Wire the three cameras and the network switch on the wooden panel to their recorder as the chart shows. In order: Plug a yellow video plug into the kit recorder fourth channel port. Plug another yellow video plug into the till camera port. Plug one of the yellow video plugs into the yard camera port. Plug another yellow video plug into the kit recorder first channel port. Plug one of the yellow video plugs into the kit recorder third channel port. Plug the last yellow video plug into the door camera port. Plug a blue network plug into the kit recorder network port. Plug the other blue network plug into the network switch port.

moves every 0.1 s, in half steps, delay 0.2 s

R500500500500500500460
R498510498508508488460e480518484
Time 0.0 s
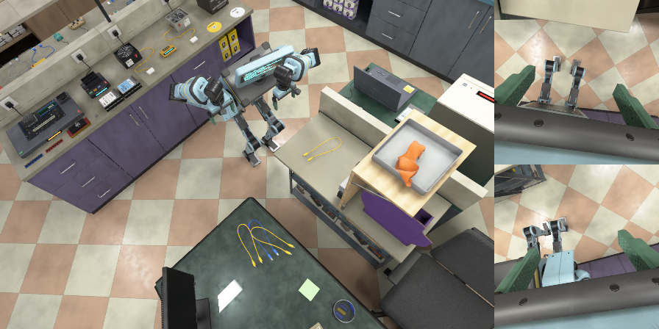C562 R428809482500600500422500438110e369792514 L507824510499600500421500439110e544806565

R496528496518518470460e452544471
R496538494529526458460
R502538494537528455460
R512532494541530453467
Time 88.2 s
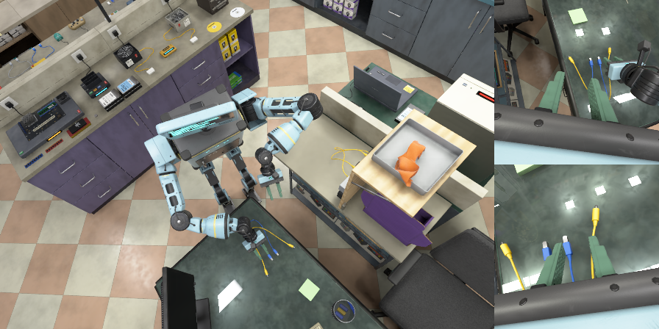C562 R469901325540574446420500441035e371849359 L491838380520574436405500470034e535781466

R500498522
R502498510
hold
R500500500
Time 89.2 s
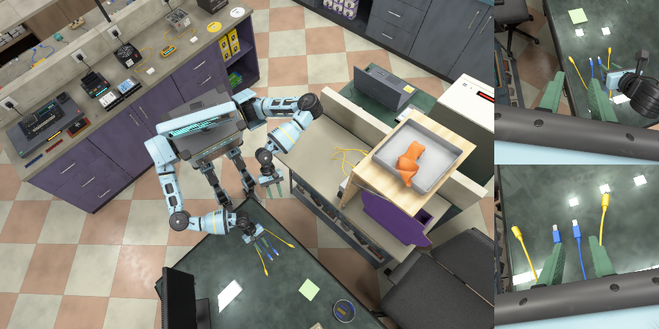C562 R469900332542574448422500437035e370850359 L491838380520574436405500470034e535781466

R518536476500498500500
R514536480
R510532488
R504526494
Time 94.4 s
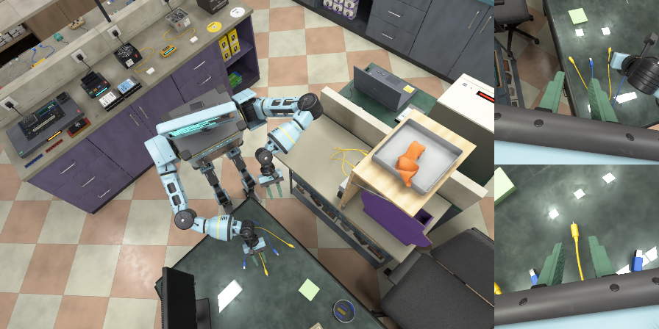C562 R466900314524574438407500464034e377849361 L491838380520574436405500470034e535781466

R500500500
hold
R502506494
R506514488
R508526478
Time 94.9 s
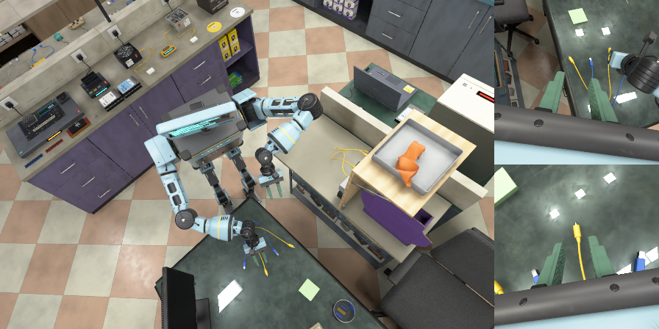C562 R466900314524574438407500463034e378849361 L491838380520574436405500470034e535781466

R510532470
R512534472
R510534476
R506532484
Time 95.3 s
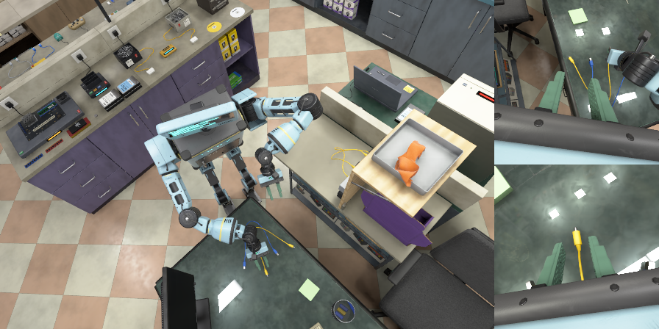C562 R468906309524574438407500463034e381850363 L491838380520574436405500470034e535781466

R504526492
R502518498
R500514502
hold
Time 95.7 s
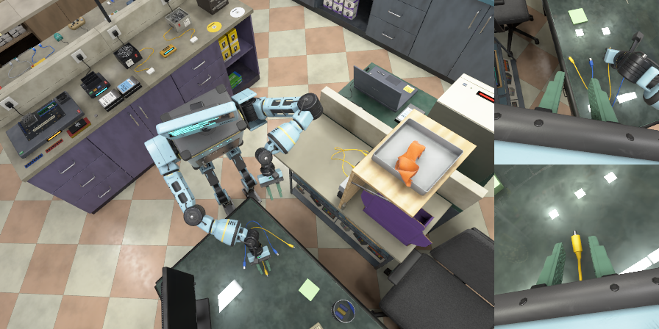C562 R470912306524574438407500463034e387852366 L491838380520574436405500470034e535781466

R500502500
hold
R500500500500502500466
hold
hold
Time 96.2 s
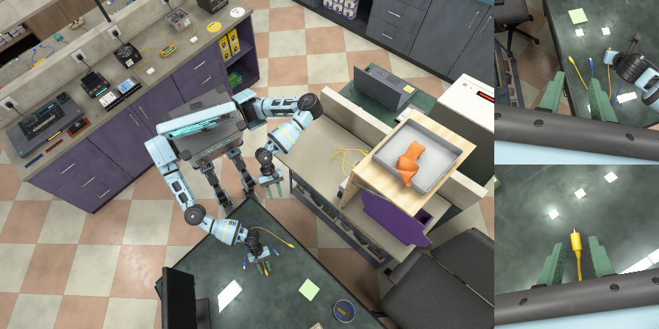C562 R470913306525574438407500463034e387853367 L491838380520574436405500470034e535781466

hold
hold
hold
hold
hold
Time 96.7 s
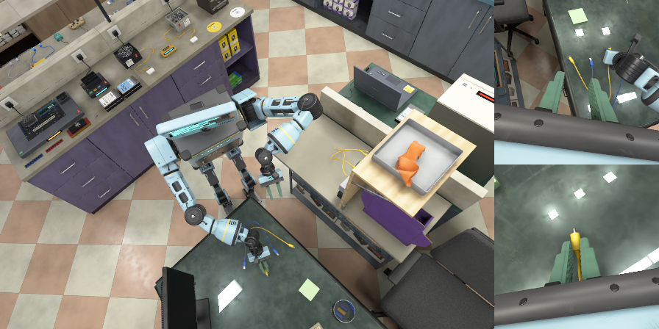C562 R470913306524574438407500464012e387853367 L491838380520574436405500470034e535781466

R500488500e494490492 L500508490500494500500
R498474500e488486486 L502518476500486500500
R490462504500498500500e472486480 L503534458500474500500
R480456510500496500500e454486473 L505546444500466500500
R460454519500494498500e430488467 L505558434500460500500
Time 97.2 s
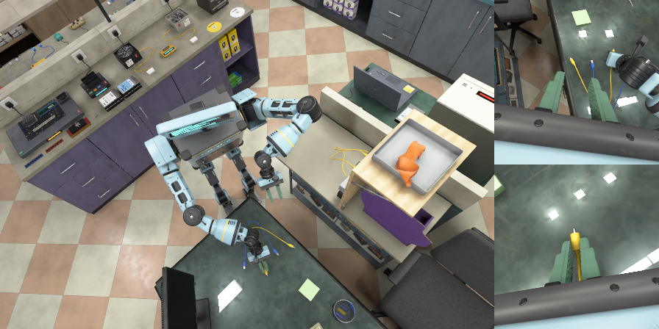C562 R469910306524574437407500464012e386851366 L491841377525574437407500463034e533782463

R441460533500492500500 L505566432500458500500
R427468541500490500500 L503576436500460500500
R419478547500490500500 L505582444498462500500e445552421
R423482545500490500500 L505584450498466500500e447554433
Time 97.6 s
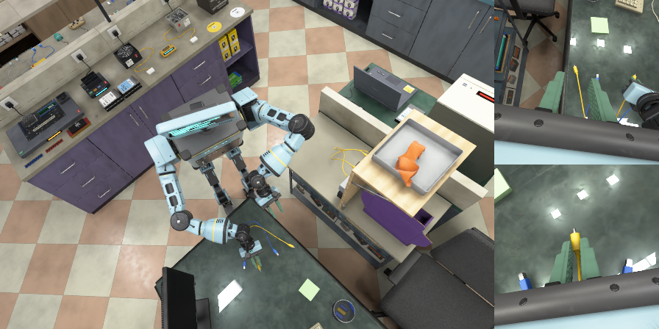C562 R459900312528574439409500459012e372849359 L493854362542574448422500437034e523787443

R431486541500490500500 L503588452500470500500e447566439
R450492529502492502500 L503592456500472500500e447572447
R466496517 L503590458498474500500e447574455
R484498508500498500500 L505584464498478502500e451570465
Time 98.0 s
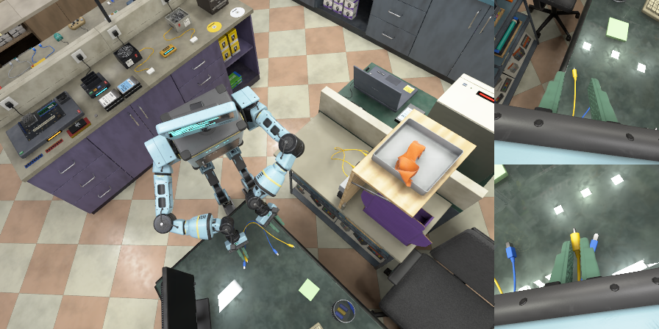C562 R443897322533574441412500452012e351848357 L494873351554574461441501419034e511800427

L506582474500484502500e458564475
L506572484500490500500e466554483
L506564492
R502498500 L504544496
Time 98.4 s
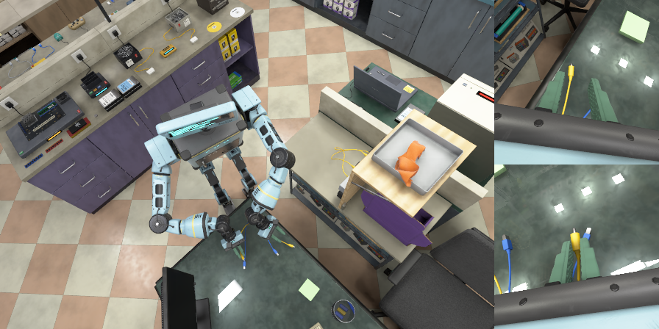C562 R440896323533574441413500451012e345848357 L495891344559574469454500411034e500815419

L502526498
L500512500
L502504500
hold
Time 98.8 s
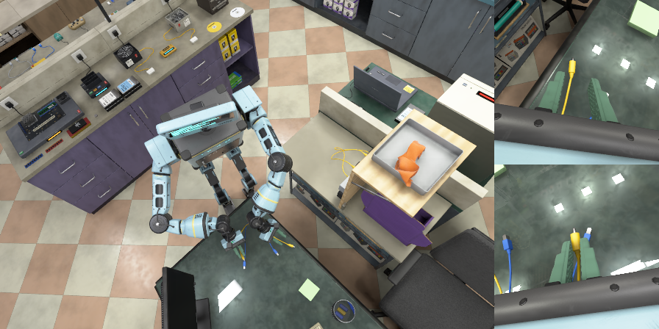C562 R441896323533574441413500451012e346848357 L495900343560574470455500411034e497823418

hold
L506508498500498500500
L514516494500494500500
L522528492500492500500
L530536490500490500500
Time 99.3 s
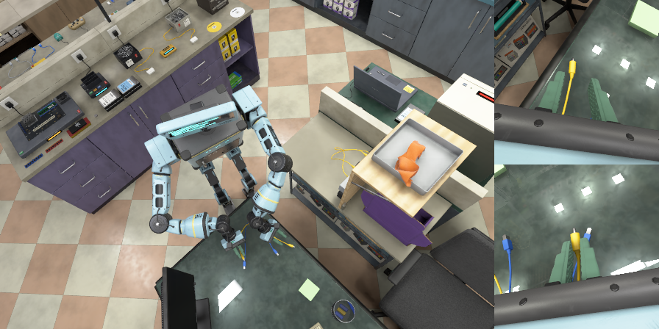C562 R441896323533574441413500451012e346848357 L496900343560574470455500411034e497823418

L532540490500490500500
L526538490500490500500
L518534494
L508530498500498500500
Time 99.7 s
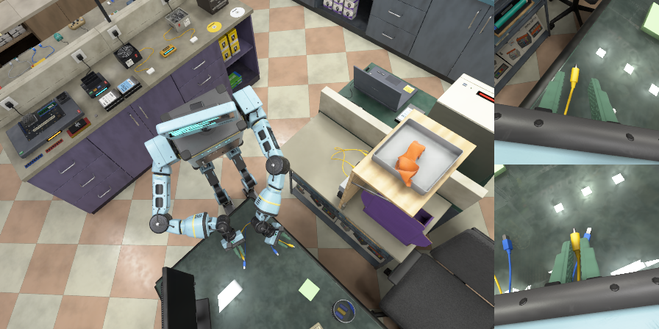C562 R441896323533574441413500451012e346848357 L502908341562574474462500408034e493830418

L504522500
L500514500
hold
L500502500
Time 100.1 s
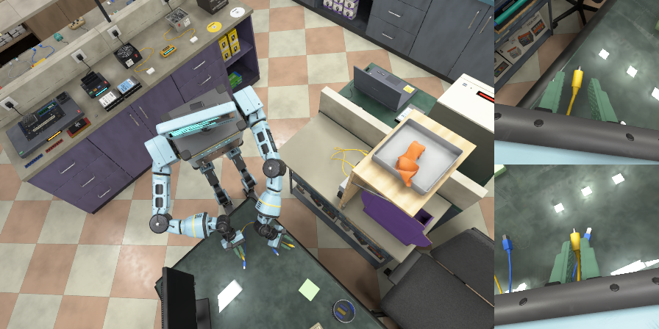C562 R441896323533574441413500451012e346848357 L505914340563574477464500407034e489836418

L500500500500500500466
hold
hold
hold
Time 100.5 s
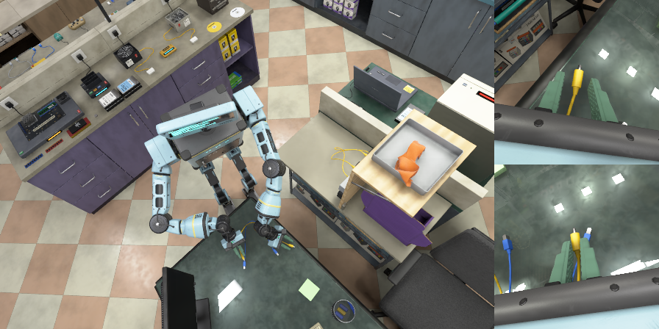C562 R441896323533574441413500451012e346848357 L505915340563574476464500407032e489837418

hold
hold
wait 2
R498488504 L500488500e502486496
R498472508500498500500 L500474500e512474496
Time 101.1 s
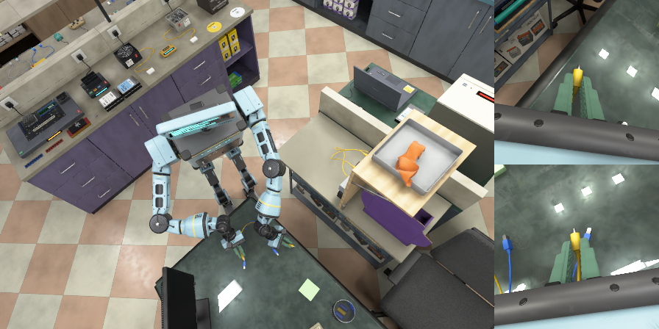C562 R441896323533574441413500451012e346848357 L504915340563574476464500407011e489837418

R498452514500496500500 L500454504500502500500e530458500
R496438520 L498438510500506500500e546446507
R496420522500496500500 L496420518500512500500e558430515
R496412526500494500500 L494414528500518500500e566420523
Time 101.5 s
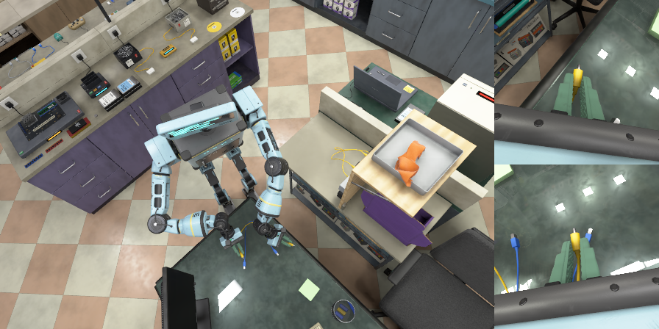C562 R440889326534574442414500449012e344846356 L504908341562574475463500407011e492832417

R494410526502494500500 L491410536500522500500e566418529
R494410526502494502500 L489408540500526500500e563418537
R494410530500492502500 L487406540500526500500e557422543
R493414534500492500500 L487408540502526500500e549424547
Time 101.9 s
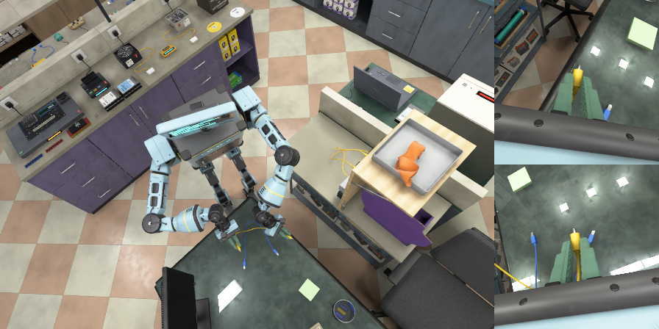C562 R438870331537574444416500446012e342838353 L502889348558574466450500414011e506815422

R491416538500492500500 L487410542502528500500e545428551
R491420542500490500500 L487410542500530500500e543432557
R491430544502490500500 L485416548500532500500
R491438540502490500500 L483416552502534500500
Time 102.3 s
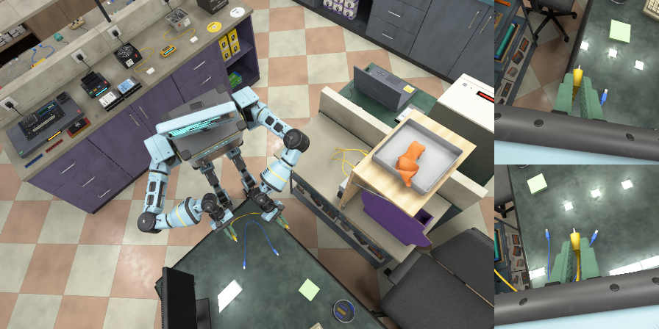C562 R437851339540574446420500440012e342828351 L499869357549574454433500426011e517798432

R494456532 L481422560502538498500
R496470520500496500500 L481422562500540498500e541454587
R498486510 L483432558500538500500e533462585
Re496490498 L483440552502534500500
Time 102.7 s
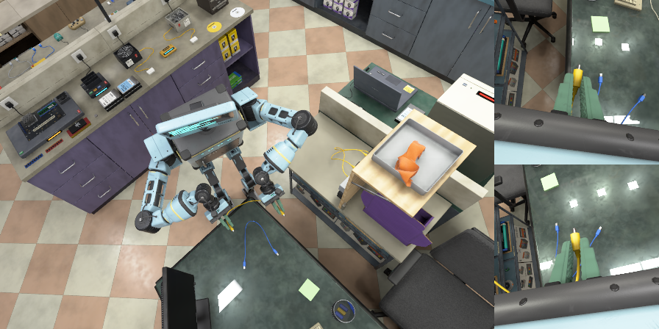C562 R435839347543574449423500436012e342822350 L495851369536574443415500447011e527786448

L487456538502526500500
L492470524500516500500
L496488512
L498494502500502500500
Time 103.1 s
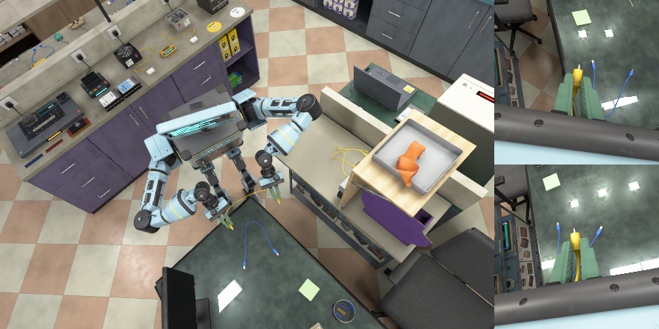C562 R434838348543574449424500435012e342820350 L492839379522574436405500467011e533780464

hold
hold
hold
hold
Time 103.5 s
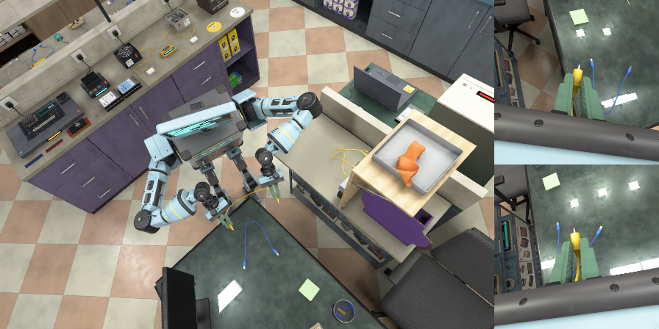C562 R434838348543575449424500435012e342820350 L491838380521574436405500469011e534780466

B500503503
B499507508
B499511513
B498515519
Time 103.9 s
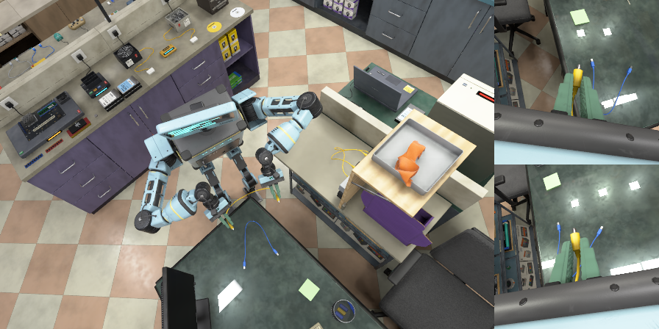C562 R435838348544574450424500435012e343820350 L492838381521574436405500469011e534780467

B497520524
B497524528
B497527532
B496530536
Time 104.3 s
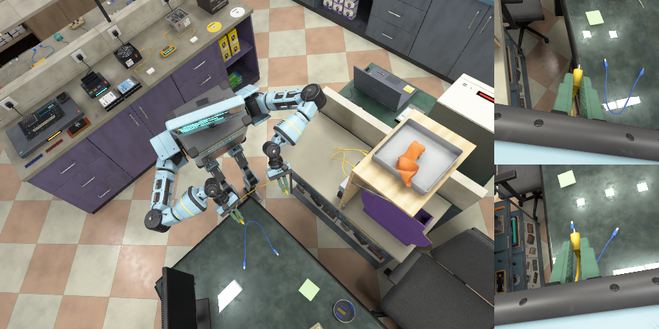C562 R449838355547575452429500430012e355820351 L504838391525574438407500463011e540780478

B496533540
B495535542
B495536544
B495537544
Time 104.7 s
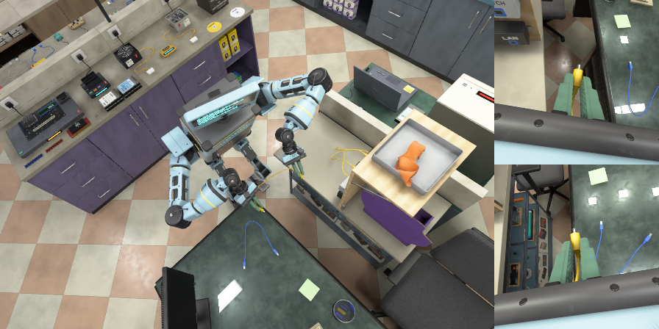C562 R474838370552575458437500422012e379820354 L524838412532574441412500452011e549780501

B495537544
B494537544
B495536543
B495534542
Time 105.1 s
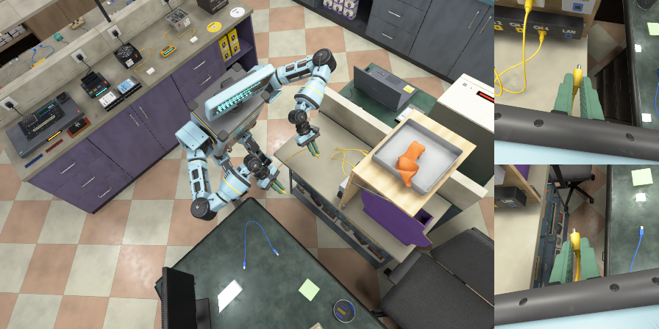C562 R500838391557575465448500415012e408820363 L544838439540574446419500441011e557780531

B496532539
B496529535
B496527532
B497523528
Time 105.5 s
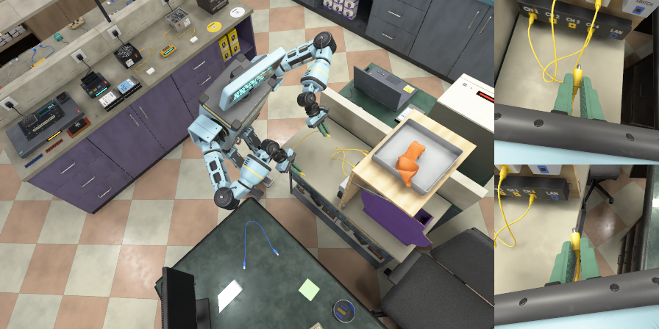C562 R521838413561575473459500409012e434820374 L559838466546574451427500432011e560780560

B498519523
B498515518
B499511513
B500506508
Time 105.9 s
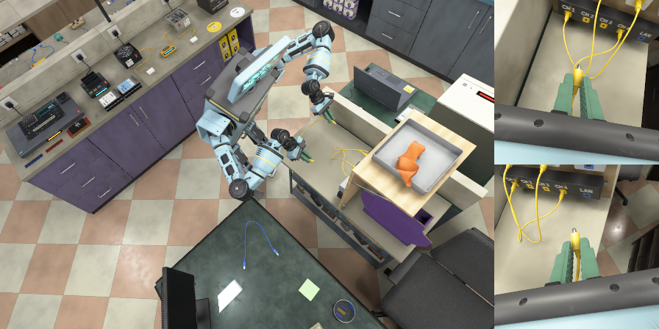C562 R534838429563575477466500406012e451820384 L567838485550574455433500426011e561780580

hold
hold
hold
hold
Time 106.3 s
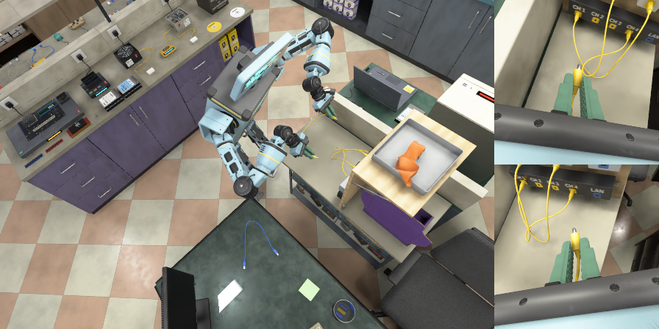C562 R536838433563575479468500405012e456820387 L569838490551574456434500425011e560780586

hold
hold
hold
hold
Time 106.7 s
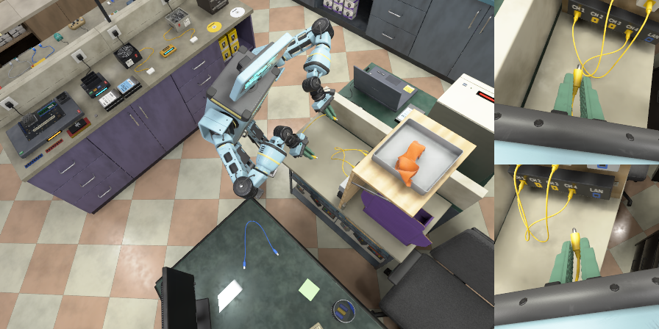C562 R536838433563575479468500405012e456820386 L569838489551574456434500425011e560780585

R512502506500504500500 L512502498
R530504512500510500500 L530504496500502500500
R552506519500516500500 L552508493500504500500
R570508527500522500500 L572510489500504500500
R586508533500528500500 L586512485500506500500e506516498
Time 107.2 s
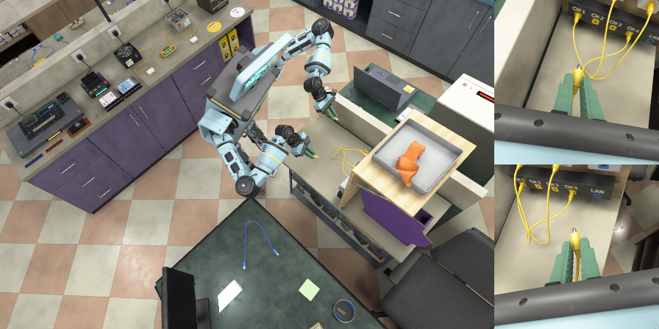C562 R539838434562575477465500406012e460820388 L571838489551574456434500425011e561781586

R593510535500530502500 L592512485500506500500
R595510537500532500500 L596512485500506500500
R595512537500532500500e583486591 L596514485500506500500
R592514527500528500500 L588510485500506498500
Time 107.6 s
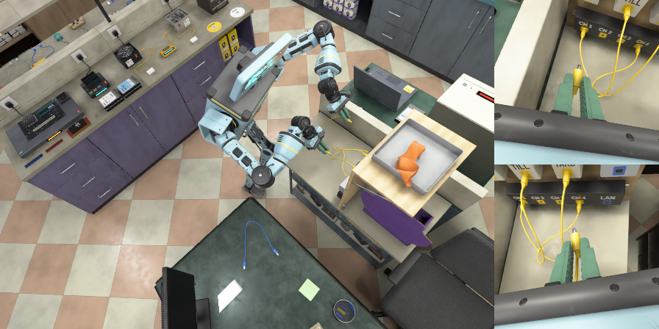C562 R557840440556575465447500415012e479820402 L589841486548574454431500428011e562785586

R584518511500522500500 L576508487500504498500
R574526489500516498500 L556506489500504500500e506510478
R562534473500510498500 L534506493e502502486
R547548467 L516502496
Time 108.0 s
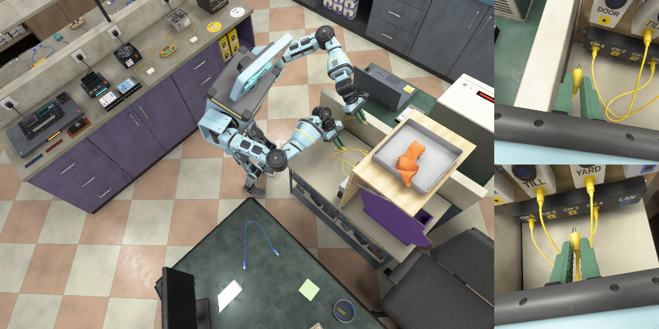C562 R575843446548576455432500427012e495818421 L607843483547574452428500430011e565790582

R530560470
R518568478 L500498500
R510576488 L500498500
R506576492e496532504
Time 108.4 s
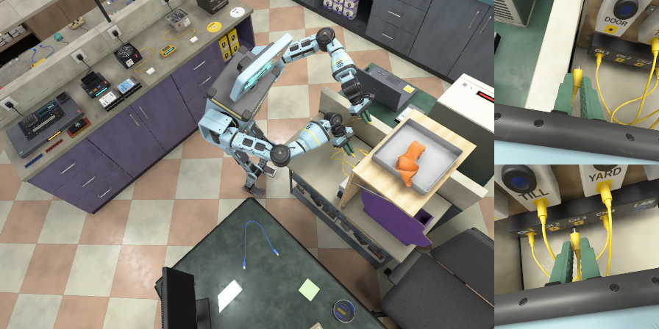C562 R588853440545575452427500432012e498822427 L613844482546574451427500431011e565790580

R506568494
R506556492
R506546492
R506530492
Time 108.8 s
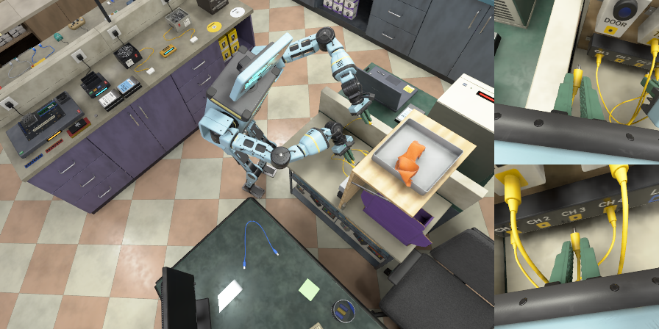C562 R590867438545575452427500431012e497829428 L613844482546574451427500431011e565790580

R504518496
hold
R500502500
hold
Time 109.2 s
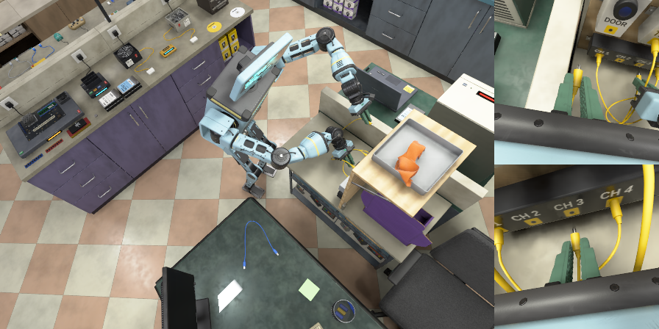C562 R591876436545575452427501431012e497833429 L613844482546574451427500431011e565790580

hold
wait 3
R504500496
R506500492498498500500
R510500486
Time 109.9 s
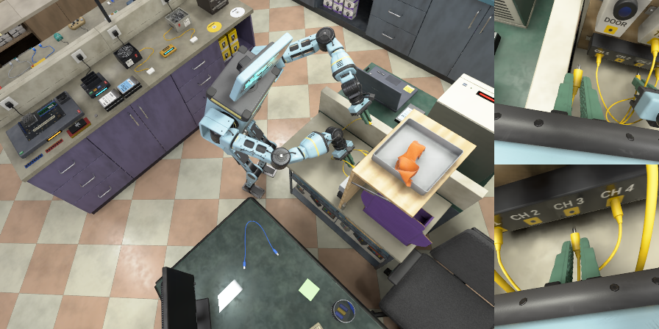C562 R591876436545575452427501431012e497833429 L613844482546574451427500431011e565790580

R512500482500498500500
R512500484
R510500486
R506500492
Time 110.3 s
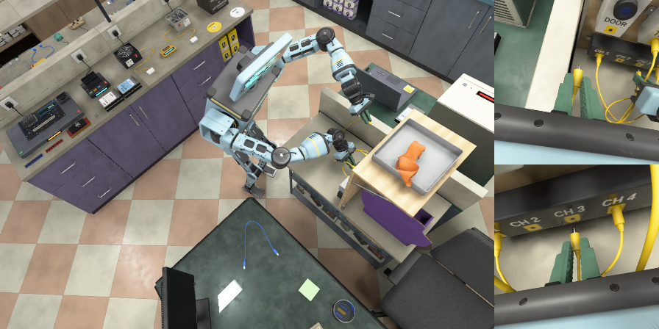C562 R593876433546575453428500430012e497832430 L613844482546574451427500431011e565790580

R504500496
hold
hold
hold
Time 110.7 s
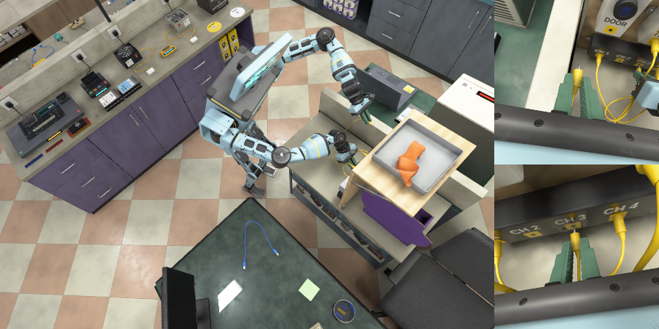C562 R595876432546575453428500430012e497832430 L613844482546574451427500431011e565790580

hold
R502500498
R502500496
R504500496
R506500492
R508500490
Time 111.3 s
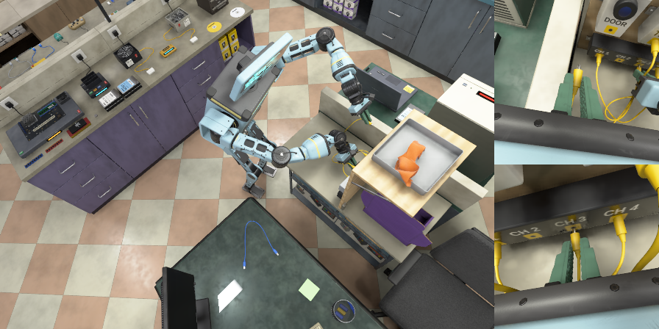C562 R595876431546575453428500430012e497832431 L613844482546574451427500431011e565790580

R512500486
R514498484500500500500
R514498482
R514496480
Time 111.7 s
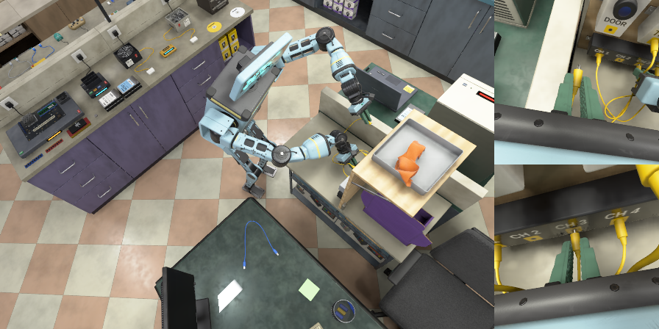C562 R596876430546576453428500430012e498832432 L613844482546574451427500431011e565790580

R514496482
R512496484
hold
hold
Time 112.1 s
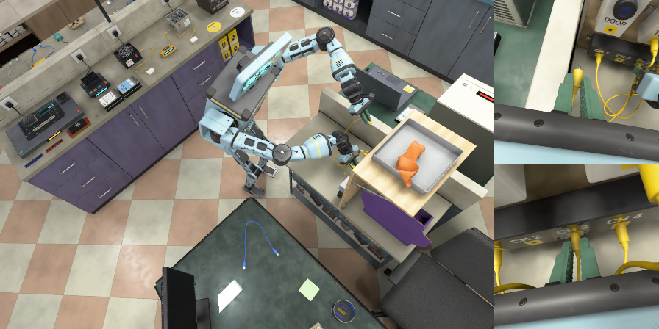C562 R597876429545577454428500430012e499831433 L613843482546574451427500431011e565790580

hold
R504498492
R498500498
R498502500
hold
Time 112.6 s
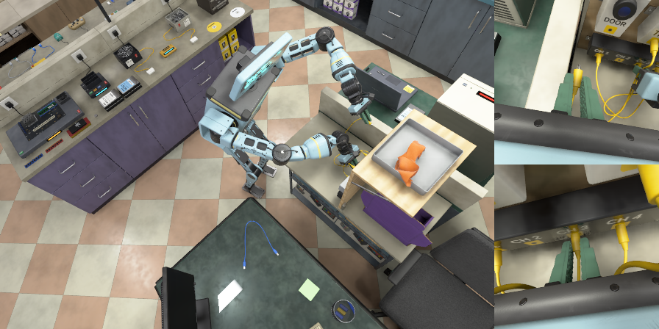C562 R597876429545576454428500430012e498831433 L613843482546574451427500431011e565790580

hold
hold
hold
R498502500500500500522
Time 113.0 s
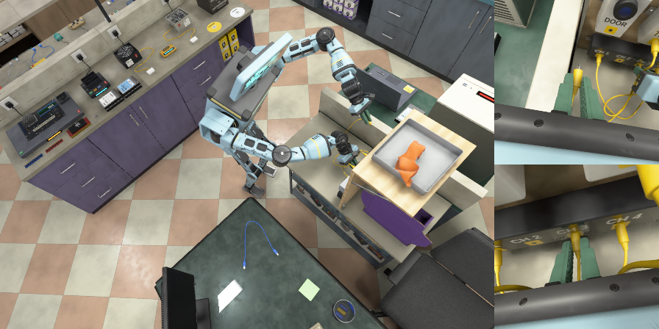C562 R597876429546575453428500430012e498832432 L613844482546574451427500431011e565790580

hold
R500500498
hold
hold
hold
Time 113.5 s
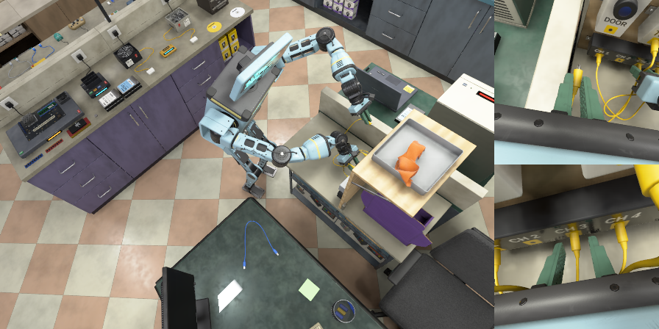C562 R597876429546575453428500430034e498832432 L613844482546574451427500431011e565790580

R500498500
R500496502
R496490506 L500500498
R490480512e498486488 L500502494
R482470518 L498504484
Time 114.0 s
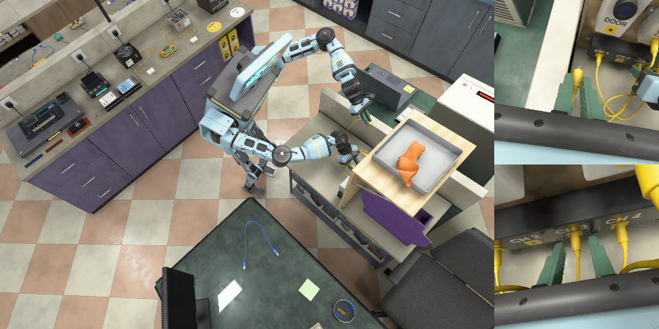C562 R597876429546575453428500430034e498832432 L613844482546574451427500431011e565790580

R472460524 L496508472
R462456529 L499512460
R451448533 L501516448
R441444533 L503518442
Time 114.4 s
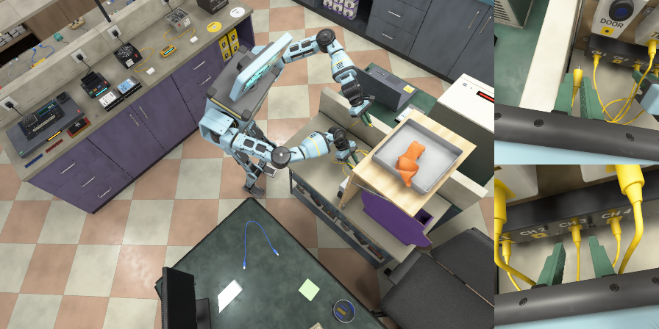C562 R593870433546575453429500430034e497829428 L613845478546574451427500431011e565790577

R433442533e485476466 L507518444
R429440533e486472468 L511516450
R430436531 L513514458
R430432525502502502500 L512512468
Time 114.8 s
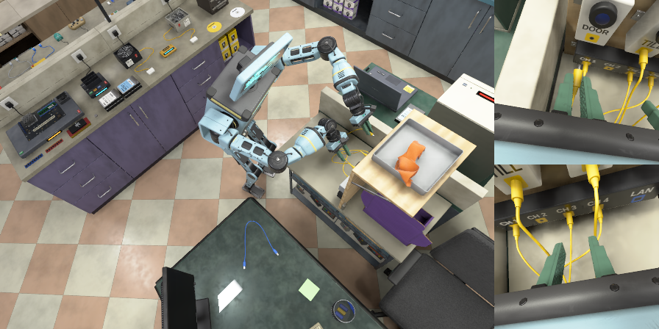C562 R580858440547575453429500430034e493826420 L614848467546574452428500431011e566793565

R434424517500502500500e486444474 L510504476
R438426513500502500500e484418474 L504504486
R444432509e482412480 L500502494
R454444507500502500500e482422486
